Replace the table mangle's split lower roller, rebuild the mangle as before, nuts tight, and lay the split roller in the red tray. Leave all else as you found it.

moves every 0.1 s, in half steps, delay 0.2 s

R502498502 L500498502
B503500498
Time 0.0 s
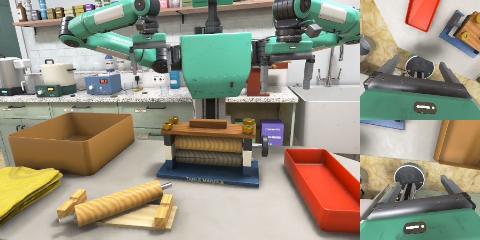C517 R473523469500600499400500495110e392481513 L573534425500600500400500495110e649492477

B512501492
B524502483
B536503475
B545504469
B551504466
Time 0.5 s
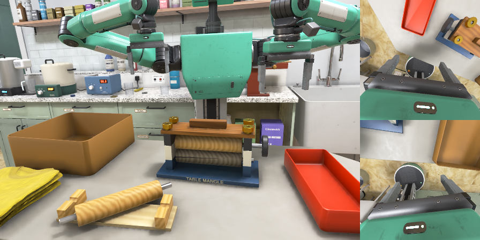C517 R471523465500600499400500498110e392481511 L569533418500600499400500499110e647492470

B552504465
R500496508 B551504465
L502494508 B547504467
B539503472
B530502479
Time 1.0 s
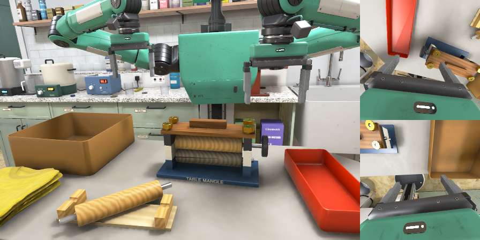C517 R460523447500600499401500511110e387481504 L551534388500600500401500511110e636492431

B519501487
hold
hold
hold
hold
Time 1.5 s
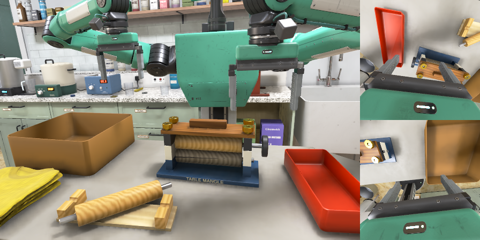C517 R454523440500600499401500516110e384481501 L542534377500600500401500517110e628492412

hold
hold
hold
hold
hold
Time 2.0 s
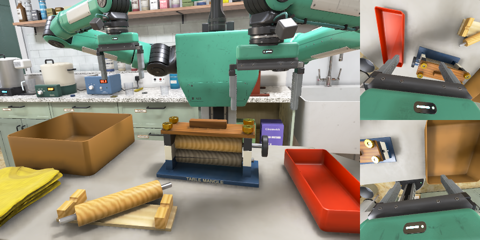C517 R454523440500600499401500516110e384481501 L542534377500600500401500517110e628492412

hold
R504490499500510500500 L501488508500508500495
R509480495500524500495 L500480519500518500478
R516480490500546500500 L501482540500540500500
R522490484500570500491e518472479 L503494561500560500476
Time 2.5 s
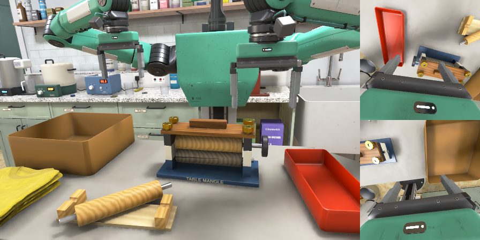C517 R454522440500600499402500521110e384481500 L542533378500600500402500520095e628492412

R528500477500590500500e522468473 L502508578500580500500
R531504474500602500494e525466470 L503518586500590500481
R530510472500606500500e525468470 L503526580502582499500
R529512473500606500494e528468471 L500530566502568499496
R529512473500608500500e530468470 L501532544503546501500
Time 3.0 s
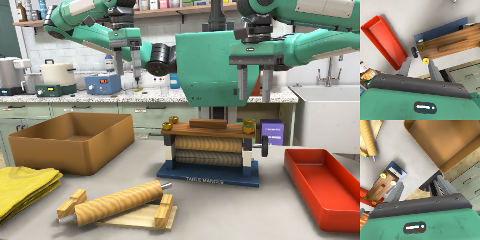C517 R461521433500600499450501587094e390472494 L542535397500600499439501579048e633494413

R530512472500606500495e532466470 L501528525501524502500
R530512472500608500500e534466471 L502516512500510500500
R531514474500608500494e537464472 L502504506
R529512475498606501500
R531512474499608503495
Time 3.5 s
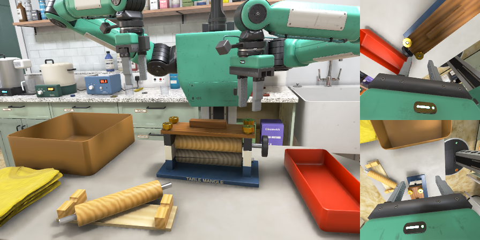C517 R467525426500600500535500594077e397464488 L542541403500600500459500591044e634498413

R531512474501608502500e545464471
R530512472500608500494e548462474
R530512472500608500500e548464474
R529514473500608500495e537484466
R529514473498606501500e534492465
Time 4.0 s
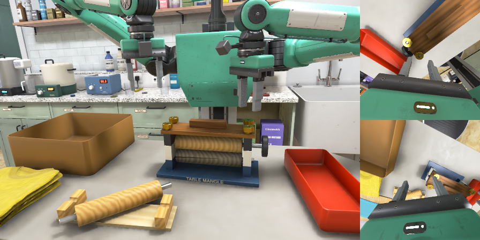C517 R476529418500600500599500512066e410453480 L542540404500600500459500591044e634498413

R529514473498608501494e529502462
R529512475500606500500e534496465
R529512475500606500495e537492468
R529514473500608500500e534500465
R529518473500606500496e531506463
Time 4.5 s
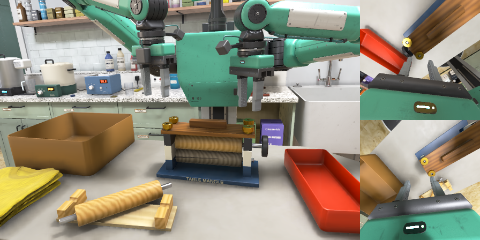C517 R482532411500600499573500432050e417451474 L542540403500600500459500591044e634498413

R525522476500596500500e537498468
R523524481500582500500
R515526488500556500500
R509522495500532500500
R502514499500514500500
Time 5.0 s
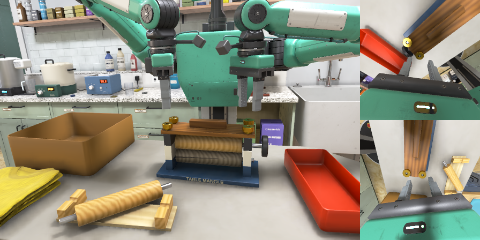C517 R489539404500600499493499400046e428449465 L542540404500600500459500591044e634498413

hold
R501500502
R501498502
hold
hold
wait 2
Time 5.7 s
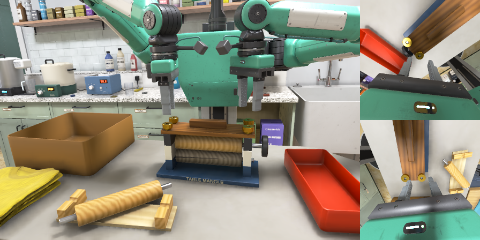C517 R489541403500600499487499401046e429449464 L542540404500600500459500591044e634498413

R499496504 L499498504
hold
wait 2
R498506501500508500497 L500506500
R496516499500516500500 L500516500500500500496
R495528498501524502500 L500530500
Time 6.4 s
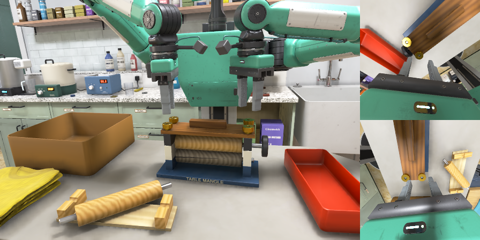C517 R489541404500600499485499401046e429449464 L542541404500600500459500591044e634498413

R492536496501526502500 L500538500
R495536498500518500500 L500534500
R498530501500506500491 L498524501501500502494
R501518502 L499514503
R501508504 L501506502
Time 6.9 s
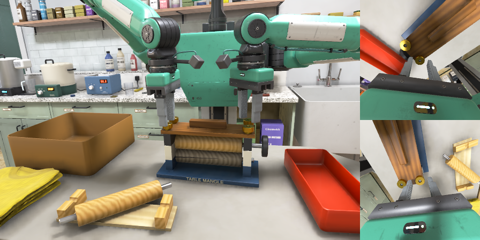C517 R488549402500600500470500405034e430450462 L542549403500600500459500591034e634502412

R501502504
hold
R499500503500500500480 L499498503500500500480
hold
hold
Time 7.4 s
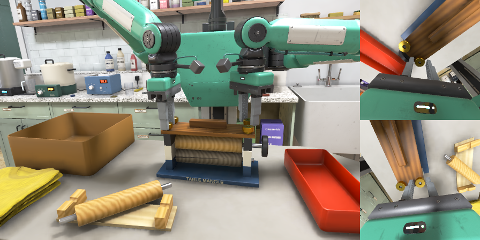C517 R488551403500600500470500405025e431451461 L542550403500600500459500591025e634503412

hold
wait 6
L499498504500452500500
R499500503500492500500 L497498503500404500500e498488501
R499500503500452500500 L497498503500382500500
R497498503499408498500e452558483 L497498503499382498500
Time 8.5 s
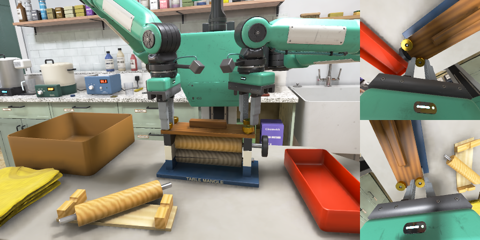C517 R488551403500600500470500405025e431451461 L542550403500600500440500580025e634503412

R497498503499386498500 L498498501501380497500
R497498503499382498500 L498498501500380500500e496488501
R497498503499382498500 L498498501498382501500
R496498501499380498500 L499498498499380498500
R496498501499380498500 L499498498499380498500e501484502
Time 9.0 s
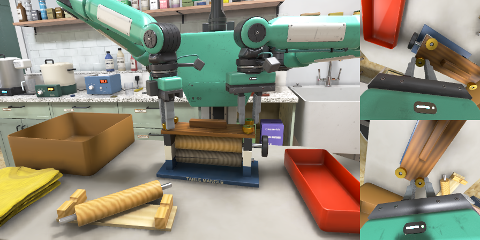C517 R488551403499600500553500415025e422461458 L542550403500600500401500484025e634499413

R496498501499380498500 L501498497499380498500
R496498501499382498500e483532493 L501498497499382498500
R496498501499382498500 L502498499499380498500
R494498502501380497500e485530495 L504498499499382498500e499482503
R494498502501380497500 L504498499499382498500
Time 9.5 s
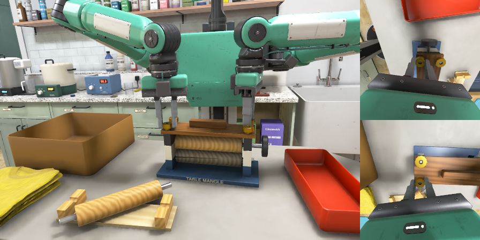C517 R488551403499600500600501506025e417471456 L541550403499600500468500405025e634496413

R494498502501380497500 L504498499501380497500
R494498502499382498500e488530496 L504498501501382497500e497482503
R494498502499382498500 L504498501501382497500
R494498502502382499500 L505498502501380497500
R494496502500382500500e494524496 L505498502501380497500e497480503
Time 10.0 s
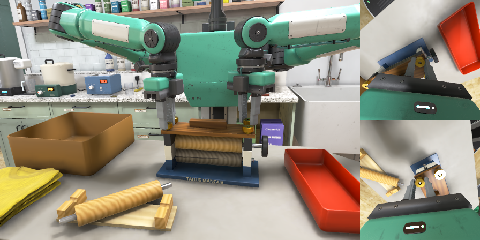C517 R488551403500600499531501595025e413479455 L542550403499600500576501435025e634490414

R494496502500380500500 L505498502501380497500
R494496502500382500500e496520495 L506498504501382497500
R494498502500382500500 L504498505501382497500
R494496502500382500500 L504498505501382497500
R494496502500382500500e495520498 L504498505501382497500e494476506
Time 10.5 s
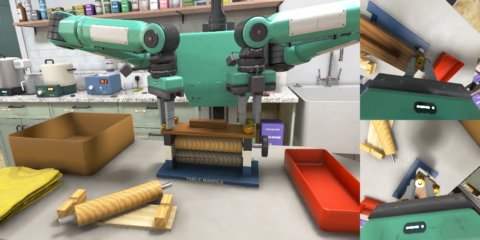C517 R489551403500600500439500579025e412484454 L542550403499600500596501527024e634486416

R494496502499380498500 L502498506501380497500
R494496502499382498500e495518498 L502498506501390497500
R492496503499382498500 L502498506501430497500
R492496503499390498500
R492496503500430500500
